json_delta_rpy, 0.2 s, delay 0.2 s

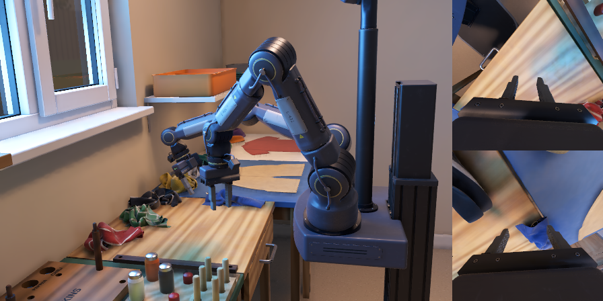R 577 -231 824, -46 0 -89, -44 -87 23, 81. L 388 134 891, 0 0 -100, 77 64 0, 39. Base. Camera 44 1354 1353, 25 -94 -23, -97 -25 -4

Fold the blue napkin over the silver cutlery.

{"right": {"position": {"x": -7.9, "y": 5.1, "z": -3.9}, "rotation": {"roll": 0.5, "pitch": -5.4, "yaw": 0.9}, "grip": 0.57}}
